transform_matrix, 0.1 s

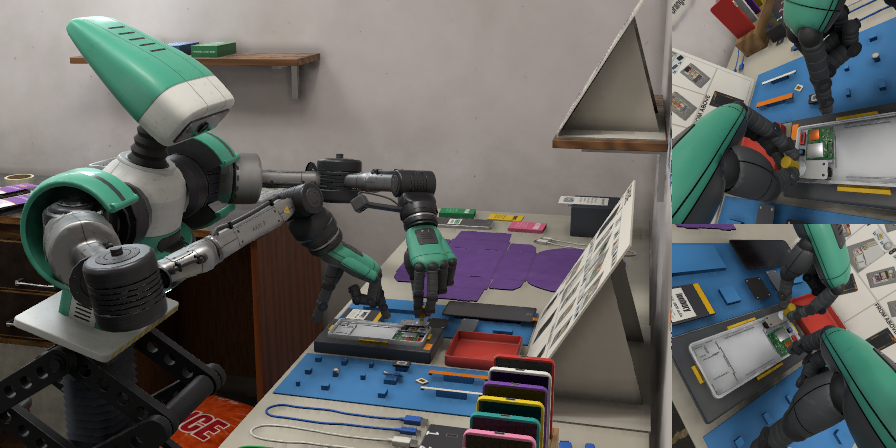R 491 -65 76, -9 3 -100, 86 51 -7, 71, tips 15 -12 123, 16 105 124, 7 43 74, -10 40 66, -21 39 59. L 588 24 64, 2 -6 -100, -46 89 -6, 5, tips 15 -36 124, 24 -55 126, 6 -56 125, -10 -43 56, -22 -41 51. Base. Camera 907 -1483 614, -29 92 -25, 96 29 -2
right matrix: -0.504 0.859 -0.092 0.491 0.861 0.508 0.028 -0.065 0.071 -0.065 -0.995 0.076; gripper: 0.071; thumb: 0.015 -0.012 0.123; index: 0.016 0.105 0.124; middle: 0.007 0.043 0.074; ring: -0.010 0.040 0.066; little: -0.021 0.039 0.059
left matrix: -0.888 -0.460 0.022 0.588 -0.461 0.886 -0.055 0.024 0.006 -0.059 -0.998 0.064; gripper: 0.005; thumb: 0.015 -0.036 0.124; index: 0.024 -0.055 0.126; middle: 0.006 -0.056 0.125; ring: -0.010 -0.043 0.056; little: -0.022 -0.041 0.051
base: 0.000 0.000 0.000

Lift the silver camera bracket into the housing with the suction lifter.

right matrix: -0.504 0.859 -0.092 0.496 0.861 0.508 0.028 -0.053 0.071 -0.065 -0.995 0.069; index: 0.016 0.106 0.124
left matrix: -0.884 -0.468 0.022 0.587 -0.468 0.882 -0.055 0.024 0.006 -0.059 -0.998 0.060; gripper: 0.000; thumb: 0.016 -0.048 0.121; index: 0.022 -0.049 0.124; middle: 0.006 -0.051 0.123
